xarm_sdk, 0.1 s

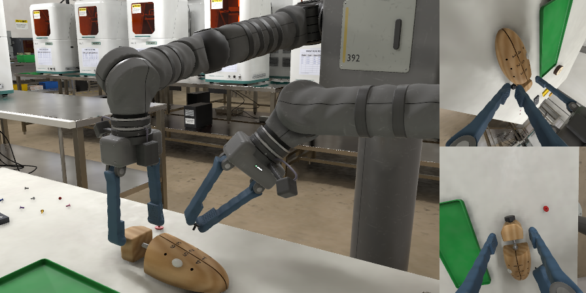R 681 -55 857, -1 0 -100, -95 -30 1, 76. L 601 12 871, 52 -43 -74, 76 -17 63, 11. Camera 975 562 1160, -59 -77 -24, -79 61 0
right.set_servo_cartesian([681.0, -55.0, 857.4, 179.6, 0.1, -72.7])
right.set_gripper_position(518)
left.set_servo_cartesian([600.6, 11.9, 871.0, 139.4, 13.6, 65.7])
left.set_gripper_position(73)

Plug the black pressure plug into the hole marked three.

right.set_servo_cartesian([681.0, -55.0, 834.4, 179.8, 0.0, -72.7])
left.set_servo_cartesian([600.6, 12.0, 871.1, 139.4, 13.6, 65.6])
left.set_gripper_position(0)
